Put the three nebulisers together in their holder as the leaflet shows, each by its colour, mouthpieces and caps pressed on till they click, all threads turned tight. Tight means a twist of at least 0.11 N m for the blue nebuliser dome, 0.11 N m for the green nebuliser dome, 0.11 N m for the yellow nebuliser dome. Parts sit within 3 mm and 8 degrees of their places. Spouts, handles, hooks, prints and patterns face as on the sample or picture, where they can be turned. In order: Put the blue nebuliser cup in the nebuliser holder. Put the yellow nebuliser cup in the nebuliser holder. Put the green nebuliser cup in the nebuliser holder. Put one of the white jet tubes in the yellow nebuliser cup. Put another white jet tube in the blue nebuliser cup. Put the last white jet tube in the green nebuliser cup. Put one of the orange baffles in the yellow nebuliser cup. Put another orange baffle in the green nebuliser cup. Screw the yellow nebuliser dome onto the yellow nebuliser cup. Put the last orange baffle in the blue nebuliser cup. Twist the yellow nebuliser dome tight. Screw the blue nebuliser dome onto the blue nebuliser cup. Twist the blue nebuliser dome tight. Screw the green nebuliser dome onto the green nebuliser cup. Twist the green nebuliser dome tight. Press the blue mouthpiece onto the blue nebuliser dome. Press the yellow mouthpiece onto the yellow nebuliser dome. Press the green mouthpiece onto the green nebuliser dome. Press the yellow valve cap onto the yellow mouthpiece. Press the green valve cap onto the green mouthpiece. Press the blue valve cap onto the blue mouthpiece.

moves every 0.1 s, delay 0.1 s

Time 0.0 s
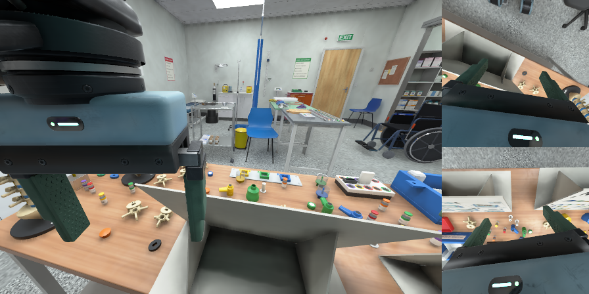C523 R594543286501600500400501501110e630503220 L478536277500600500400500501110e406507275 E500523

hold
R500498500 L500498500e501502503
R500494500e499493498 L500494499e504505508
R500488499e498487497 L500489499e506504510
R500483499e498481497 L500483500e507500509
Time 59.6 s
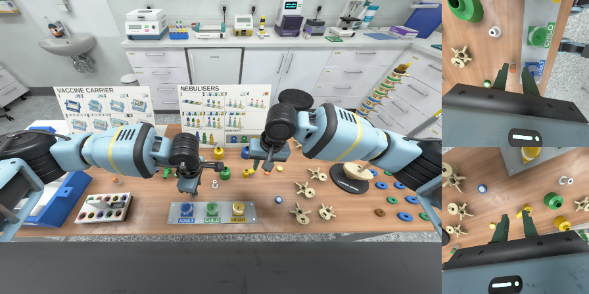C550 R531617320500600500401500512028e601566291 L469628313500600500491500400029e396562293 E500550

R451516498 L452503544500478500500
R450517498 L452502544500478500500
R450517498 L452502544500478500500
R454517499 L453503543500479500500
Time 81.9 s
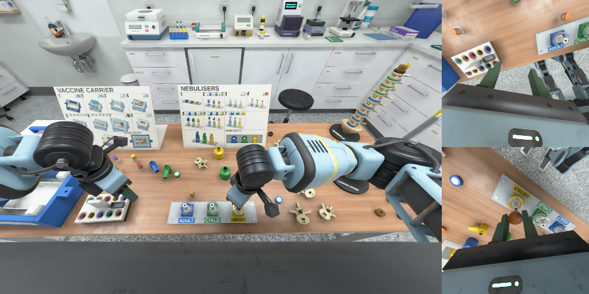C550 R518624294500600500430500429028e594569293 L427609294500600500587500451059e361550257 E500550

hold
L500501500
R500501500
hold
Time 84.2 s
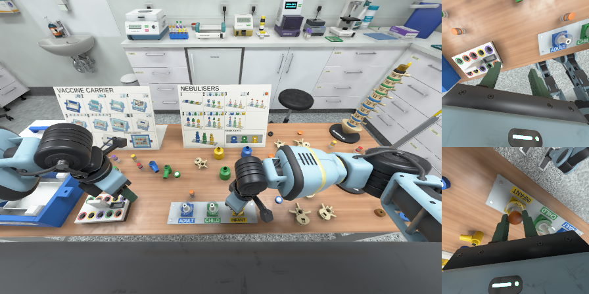C550 R518635294499600500430500429039e594575291 L427609294500600500587500451059e361550257 E500550

hold
R500499500
R500493500
R501483501
R506470507e506480506
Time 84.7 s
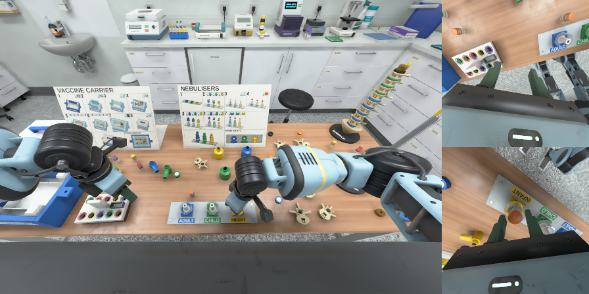C550 R518632294499600500430500429040e594573292 L427609294500600500587500451059e361550257 E500550

R512463516500500500503
R523474532500501499500 L500500500
R532491544500503499500
R536505550500505500500
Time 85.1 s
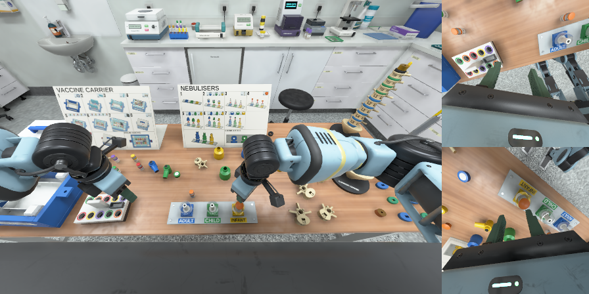C550 R525620304500600500429500430043e602564291 L427609294500600500587500451059e361550257 E500550

R536510551500506500500
R536513550500507500500
R536513551501508500500e508497495
R537513551501507500500
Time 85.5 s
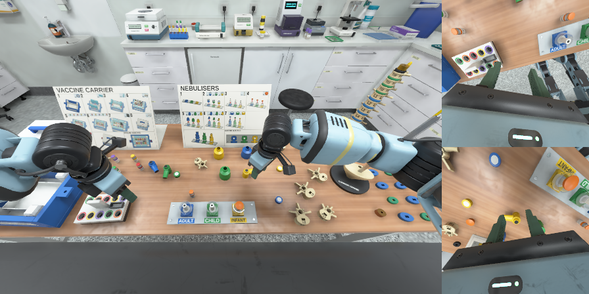C550 R543625328499600500421499438043e608563288 L427609294500600500587500451059e361550257 E500550

R536513551501507499500
R535516549500507499500
R532517547500506500500
R525518536501505500500
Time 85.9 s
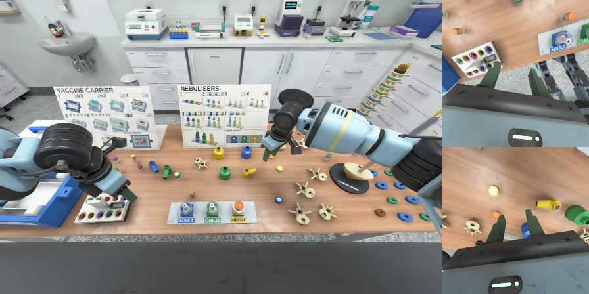C550 R558630347499600499416499445043e605565289 L427609294500600500587500451059e361550257 E500550

R516518523501503499500
R508514512
R502509505
R500505501
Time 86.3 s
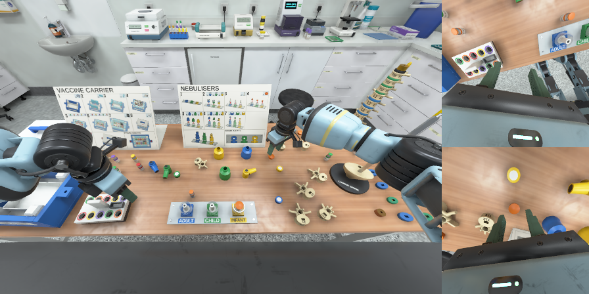C550 R564637356500600500414500449043e601567291 L427609294500600500587500451059e361550257 E500550

R500503500
hold
R500501500
hold
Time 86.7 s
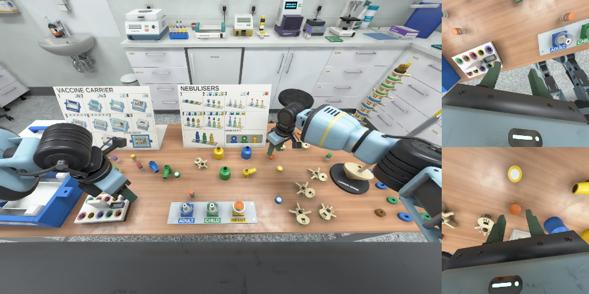C550 R564638356500600500414500448043e601568291 L427609294500600500587500451059e361550257 E500550

hold
hold
R500509500
R500519500e496505500
R500522499
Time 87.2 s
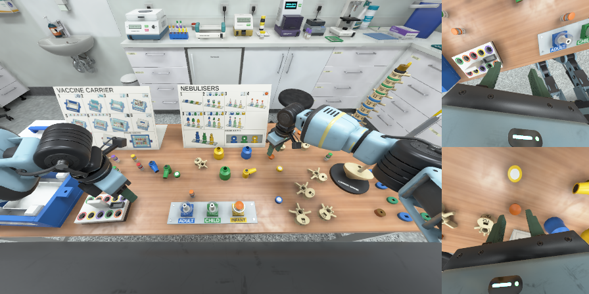C550 R564640356500600500414500448043e600569291 L427609294500600500587500451059e361550257 E500550

R500517500
R500513500
R500508500
R500504500
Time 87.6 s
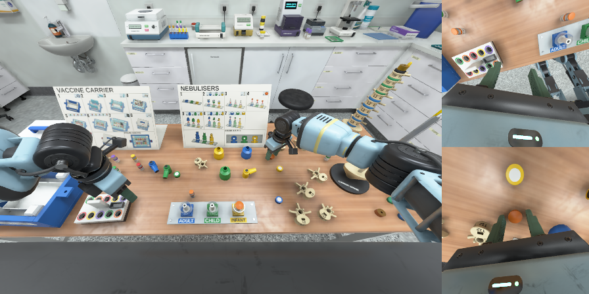C550 R564647356500600500414500448043e598571291 L427609294500600500587500451059e361550257 E500550

hold
hold
R500500500500501500481
hold
